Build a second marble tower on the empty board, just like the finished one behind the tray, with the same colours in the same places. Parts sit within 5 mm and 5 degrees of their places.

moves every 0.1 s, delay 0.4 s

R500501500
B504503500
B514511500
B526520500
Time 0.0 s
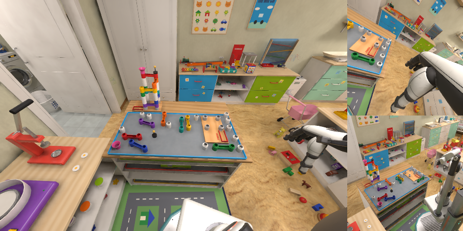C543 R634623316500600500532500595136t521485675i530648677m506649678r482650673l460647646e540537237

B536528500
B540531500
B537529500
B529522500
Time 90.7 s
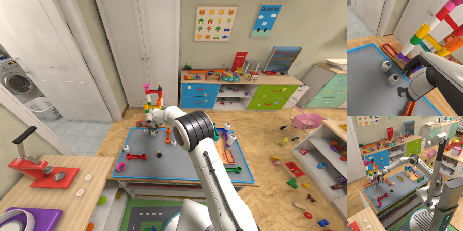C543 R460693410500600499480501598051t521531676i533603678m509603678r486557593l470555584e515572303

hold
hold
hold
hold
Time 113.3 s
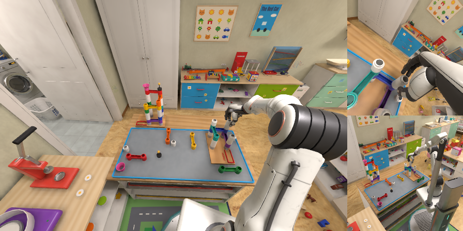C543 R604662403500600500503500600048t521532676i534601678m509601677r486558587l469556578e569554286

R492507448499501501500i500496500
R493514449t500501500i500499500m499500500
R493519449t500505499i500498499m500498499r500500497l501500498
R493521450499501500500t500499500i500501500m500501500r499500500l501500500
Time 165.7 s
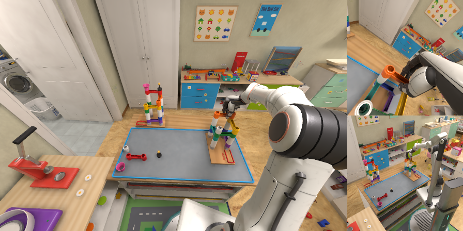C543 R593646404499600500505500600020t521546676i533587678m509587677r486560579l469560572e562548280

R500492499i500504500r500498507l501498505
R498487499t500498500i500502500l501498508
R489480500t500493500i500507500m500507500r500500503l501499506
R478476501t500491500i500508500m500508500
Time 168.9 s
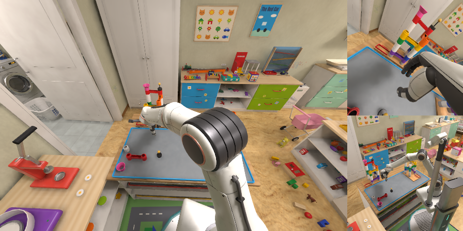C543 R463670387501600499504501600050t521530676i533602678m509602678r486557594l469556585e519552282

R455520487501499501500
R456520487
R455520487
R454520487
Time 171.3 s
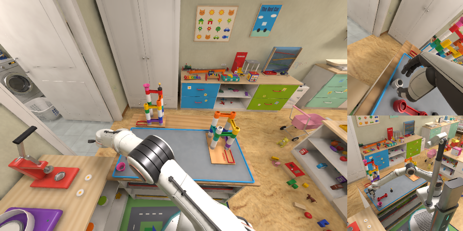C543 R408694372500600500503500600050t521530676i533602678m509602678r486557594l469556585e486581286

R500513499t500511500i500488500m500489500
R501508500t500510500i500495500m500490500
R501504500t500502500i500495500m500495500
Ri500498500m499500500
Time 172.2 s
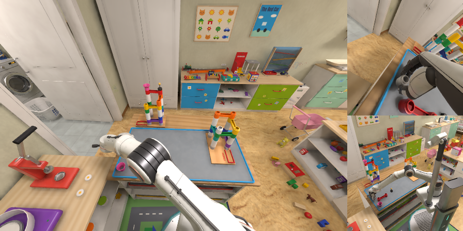C543 R408705372500600500503500600032t521538676i534592678m509592678r486557594l469556585e483587288

R501499499r499500496l501501497
R501492499t500506499i499495499m500497499r499501496l500500497
R503484499r500501496l500500497
R514479500t500507498m500496499r500501496l500501497
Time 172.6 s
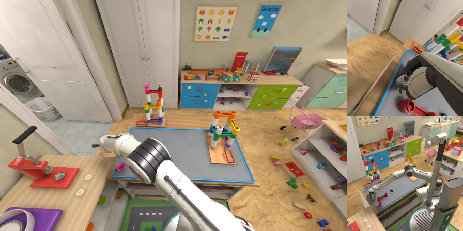C543 R408706372500600500503500600030t521540676i533592678m509591677r486557589l470557581e483587288

R528480500
R539480501t501508498r499501497l500501497
R546482501t501509498i499495499m500496499r499502498
R550482501t501511498i499494499l500501498
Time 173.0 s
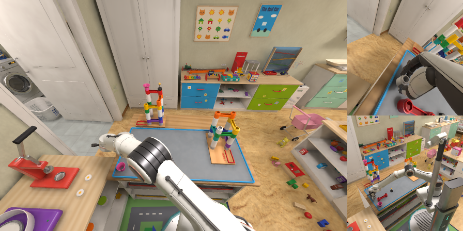C543 R408702372500600500503500600030t521540676i534591678m509591677r486557584l470557577e484585287

R549482501m500495499r500502499
R549482500r500502499
R549483500m500495498
R550482501
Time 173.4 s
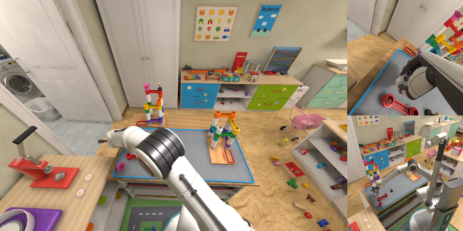C543 R424693373500600500503500600030t521540676i534591678m509591677r486559581l469559573e494571285

R549482501
R548482501
R549482501
R549482501
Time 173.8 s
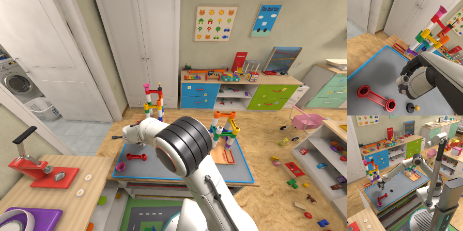C543 R445685373499600500503500600029t521540676i534591678m509591678r486561580l469560572e507558282

R549482501
R549483500
R549483500
R550482501
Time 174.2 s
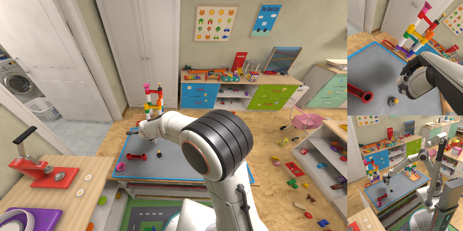C543 R467677374499600500503500600029t521540676i534591678m509590677r486561580l469560572e520549276

R548482501
R549482500
R549482500
R550482500
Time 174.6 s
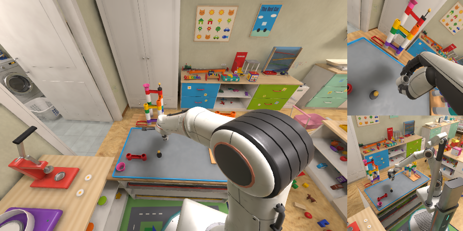C543 R488669374499600500503500600029t521540676i534591678m509590677r486561580l469560572e532543269

R549482501
R548483500499500499500
R548482500
R548482500
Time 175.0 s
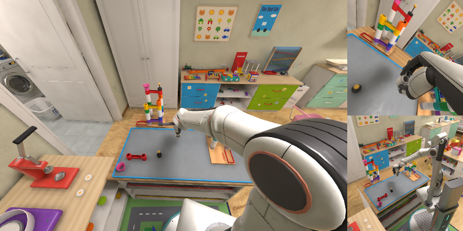C543 R509661375499600500503500600029t521540676i534591678m509590677r486561580l469560572e540540260

R549482500
R550482501
R550482501
R549483500
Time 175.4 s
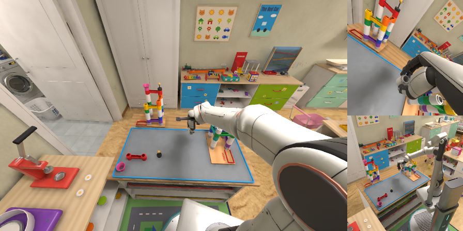C543 R531652376499600500503500600029t521540676i534591678m509590677r486561580l469560572e545538254

R548483500
R543485500
R536488500
R527491499
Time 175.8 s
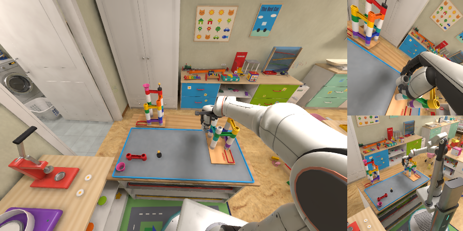C543 R552644377499600500503500600029t521540676i534591678m509590677r486561580l469560572e548538250

R518494499
R509497499
R503500499
hold
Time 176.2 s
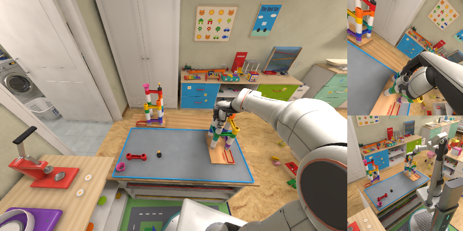C543 R571637377500600500503500600029t521540676i534591678m509590677r486561580l469560572e550538251

hold
hold
hold
R499501498
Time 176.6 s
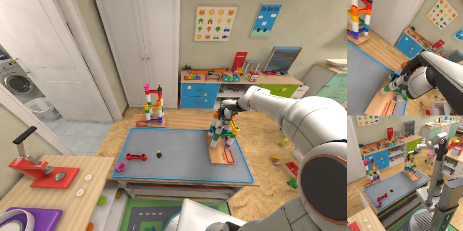C543 R576635377500600500503500600029t521540676i534591678m509590677r486561580l469560572e550538252

hold
hold
hold
R500505499
R500510499
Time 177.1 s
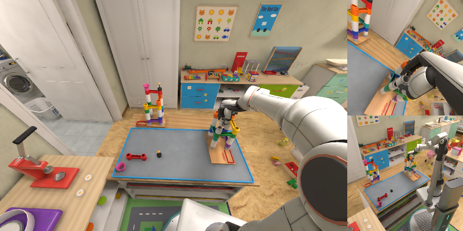C543 R576636377500600500503500600029t521540676i534591678m509590677r486561580l469560572e550538251

R500514499
R500515499
R500512499
R500508499
R500506499
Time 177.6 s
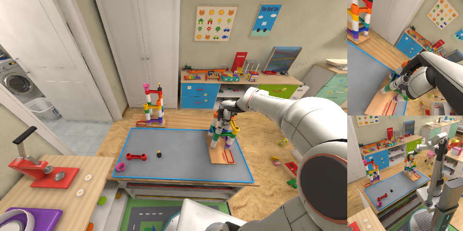C543 R575638377500600499503501600029t521540676i534591678m509590677r486561580l469560572e550538252

R500505499
R501504499
R501504499
R500504499
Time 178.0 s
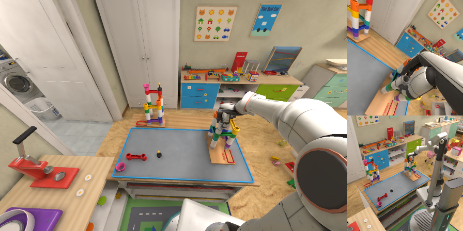C543 R575643377500600499503501600029t521540676i534591678m509590677r486561580l469560572e551538254

R500503499
hold
R500503499
hold
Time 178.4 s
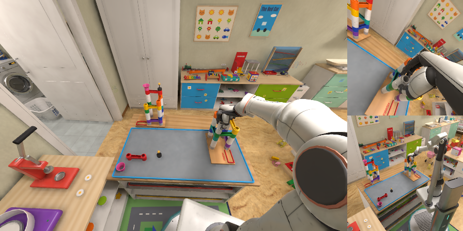C543 R576644377500600499503501600029t521540676i534591678m509590677r486561580l469560572e551538255

hold
R500502499t501506499i500497499m500498499
R500501499t499500500i500499500m500499500
Rt500499500i500501500m500501500
Rt500498500i500502500m500502500
Rt500498500i500503500m500503500
Rt500498500i500503500m500503500
R500499499t500493500i500509500m500509500r500499502l501497503
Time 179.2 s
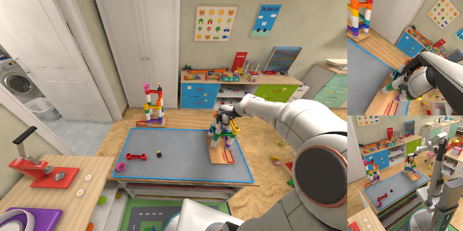C543 R575645377500600500503500600030t521539676i534591678m509591677r486561580l469560572e551538255

R500497499t500495500r500497509l500498504
R500491499r500499507l501497508
R498487499r500499504l500499506
R486484502r500500503l501499503
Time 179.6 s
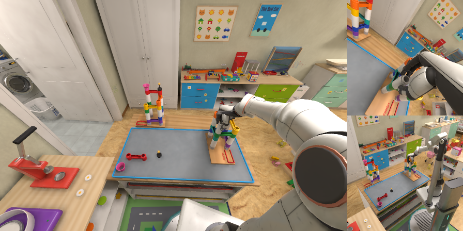C543 R575645377500600499503501600035t521537676i534594678m509594677r486561580l469560572e551538255

R472486504l501500502
R459492507r500500503l501500502
R451498508t501502501i500497500m500498501r500499505l501499504
R448504507t501504501i500494500m500496501
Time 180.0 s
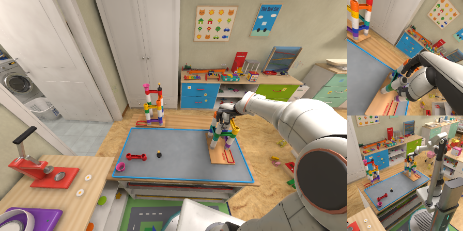C543 R575641377500600500504500600048t521532676i534602678m509601677r486559587l469556580e551538253

R448508504t500505500m500496500
R449512501t500503499i500498499m500498499
R449515498t500507498i499497499m500496499r500500498l500501499
R450518494t500502500i500499500m500499500r499500500l500501500
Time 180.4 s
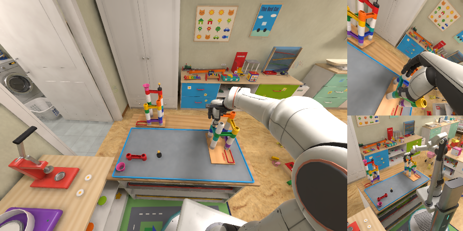C543 R558637380501600499504501600048t521532676i534601678m509601678r486558591l470556582e548538252

R451520492t500505499i500496500m500497500r500500498l500501498
R452521491t501508499i500495500m500497499r500500496l501500496
R453523489t500498500i500501500m500500501r500500501l500500501
R454523488
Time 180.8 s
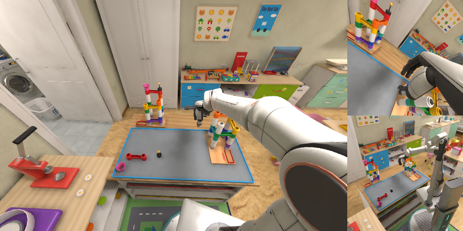C543 R536642381501600499503501600038t521538676i534596677m509597677r486557593l470555584e546538254

R455524488m500502501r500500503l500500503
R454525487t500497501r500500501
R455525487
R455525486
